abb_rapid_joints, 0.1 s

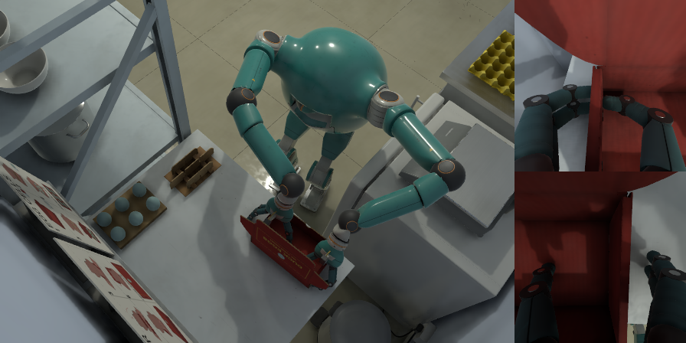R joints 140 19 -97 61 -81 78 -15, 600 108 20, 29 -6 -95, -8 -100 4, 126, tips 0 -76 145, 12 74 146, -12 74 147. L joints 138 85 -118 107 -125 38 -25, 679 303 19, 74 -4 -67, -13 -99 -8, 6, tips 0 10 126, 12 -14 131, -12 -12 130. Torso joints 329. Base. Camera 1053 287 1376, -40 -21 -89, -53 84 4
T_ROB_R: MoveAbsJ [140.3,19.0,-96.7,61.0,-81.0,78.3,-15.5], vmax, fine, tool0;
T_ROB_R: g_MoveTo 126.1;
T_ROB_R: Set_thumb [0.0,-75.7,145.4];
T_ROB_R: Set_index [11.5,74.0,146.4];
T_ROB_R: Set_middle [-11.5,74.1,146.5];
T_ROB_L: MoveAbsJ [137.8,85.0,-117.6,106.6,-124.5,37.8,-25.3], vmax, fine, tool0;
T_ROB_L: g_MoveTo 6.2;
T_ROB_L: Set_thumb [0.0,10.3,125.8];
T_ROB_L: Set_index [11.5,-14.2,131.2];
T_ROB_L: Set_middle [-11.5,-11.8,129.7];
Set_torso [328.8];
Set_base [0.0,0.0,0.0];

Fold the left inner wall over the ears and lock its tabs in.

T_ROB_R: MoveAbsJ [139.9,17.2,-97.6,58.7,-81.0,79.7,-16.4], vmax, fine, tool0;
T_ROB_R: g_MoveTo 117.6;
T_ROB_R: Set_thumb [0.0,-68.3,147.9];
T_ROB_R: Set_index [11.5,74.4,146.2];
T_ROB_R: Set_middle [-11.5,74.0,146.3];
T_ROB_L: MoveAbsJ [134.1,86.1,-114.6,108.8,-135.6,38.4,-13.3], vmax, fine, tool0;
T_ROB_L: g_MoveTo 0.0;
T_ROB_L: Set_thumb [0.0,9.3,125.8];
T_ROB_L: Set_index [11.5,-13.8,130.7];
T_ROB_L: Set_middle [-11.5,-9.8,129.7];
Set_base [0.2,0.0,0.0];
